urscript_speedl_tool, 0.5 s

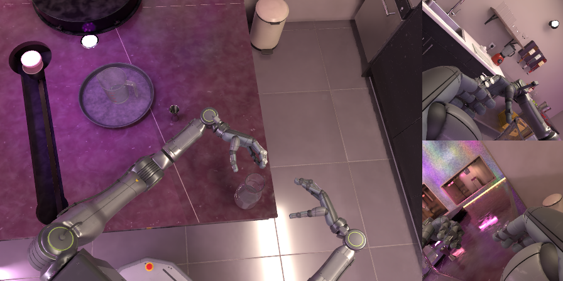R 381 1297 303, -92 31 23, 23 -5 97, 114, tips 18 -13 147, 25 124 148, 5 124 150, -15 126 145, -34 123 122. L 201 1251 415, 18 9 -98, -98 0 -18, 88, tips 18 -3 148, 25 -108 149, 5 -109 149, -15 -109 144, -32 -106 130. Camera 1479, 4 92 38, 100 -5 0

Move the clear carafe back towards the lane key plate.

speedl(in_tool([0.000, -0.001, -0.001, 0.00, 0.00, 0.00]), a=5) # right
rq_move(0) # right
set_thumb([0.000, 0.000, 0.000]) # right
set_index([0.000, 0.000, 0.000]) # right
set_middle([0.000, 0.000, 0.000]) # right
set_ring([0.000, 0.000, 0.000]) # right
set_little([0.000, 0.000, 0.000]) # right
speedl(in_tool([-0.031, -0.002, 0.136, -0.02, 0.01, 0.01]), a=5) # left
rq_move(101) # left
set_thumb([0.000, -0.013, 0.000]) # left
set_index([0.000, 0.013, 0.000]) # left
set_middle([0.000, 0.013, 0.000]) # left
set_ring([0.000, 0.014, 0.000]) # left
set_little([0.000, 0.002, 0.000]) # left
